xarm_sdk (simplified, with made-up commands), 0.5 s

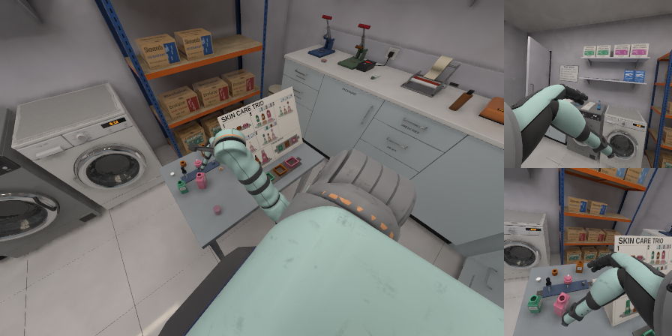R 423 -248 224, 42 36 -83, 65 -76 0, 81, tips 13 -10 103, 20 89 104, 5 90 105. L 284 453 466, 65 -61 -46, -76 -51 -40, 81, tips 13 10 103, 18 -89 104, 3 -89 105. Base. Head -49 51. Camera 45 -55 652, 41 -47 -78, -75 -66 1
right.set_servo_cartesian([423.3, -247.8, 223.7, 179.7, -33.7, 40.7])
right.set_gripper_position(850)
right.move_thumb(12.8, -10.3, 103.3)
right.move_index(19.7, 89.0, 104.3)
right.move_middle(5.4, 89.7, 105.3)
left.set_servo_cartesian([284.5, 453.4, 466.4, -139.2, -52.4, -90.6])
left.set_gripper_position(850)
left.move_thumb(12.7, 10.3, 103.3)
left.move_index(17.8, -89.0, 104.3)
left.move_middle(3.4, -89.5, 105.3)
base.move(0.0, 0.0, 0.0)
head.move(-48.6, 51.0)

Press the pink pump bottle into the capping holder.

right.set_servo_cartesian([435.1, -249.3, 185.3, 179.7, -33.9, 40.4])
right.set_gripper_position(670)
right.move_thumb(12.8, -0.1, 104.4)
right.move_index(19.7, 76.0, 105.3)
right.move_middle(5.4, 76.5, 105.3)
left.set_servo_cartesian([284.5, 453.4, 466.4, -139.2, -52.3, -90.6])
base.move(0.0, -0.1, 0.0)
head.move(-48.5, 51.0)
